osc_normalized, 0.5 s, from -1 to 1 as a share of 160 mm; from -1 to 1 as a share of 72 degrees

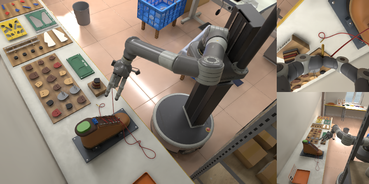R 649 61 176, 43 15 -89, 23 93 27, 0, tips 0 -11 159, 30 106 171, 0 8 161, -30 108 170. Base. Camera 701 771 1128, -16 -55 -82, -98 21 5

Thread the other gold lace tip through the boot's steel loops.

[0.143, -0.371, 0.244, 0.143, -0.127, -0.231, 1.00, 0.000, 0.000, 0.000, 0.000, -0.011, 0.004, 0.000, 0.000, 0.000, 0.000, -0.024, 0.012, 0.000, 0.000, 0.000]
